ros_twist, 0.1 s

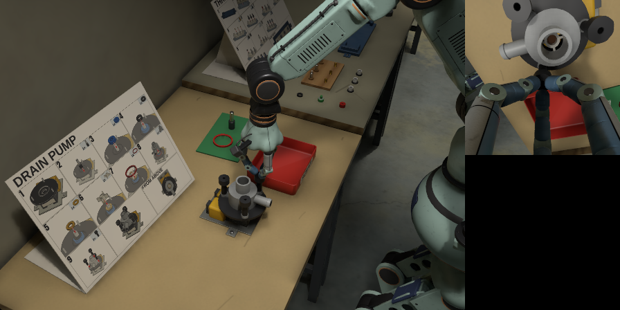R 384 289 132, 0 0 -100, 80 -60 0, 8, tips 0 -12 147, 10 6 147, -10 6 146. Base. Camera -73 1094 976, 42 -63 -65, -83 -56 1

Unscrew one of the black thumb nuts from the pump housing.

twist: {linear: {x: 0.000, y: 0.000, z: 0.000}, angular: {x: 0.00, y: 0.01, z: -2.21}}
gripper: {position: 0.008}
thumb: {thumb_x: 0.000, thumb_y: 0.000, thumb_z: 0.000}
index: {index_x: 0.000, index_y: 0.000, index_z: 0.000}
middle: {middle_x: 0.000, middle_y: 0.000, middle_z: 0.000}
cmd_vel: {linear: {x: 0.000, y: 0.000}, angular: {z: 0.00}}
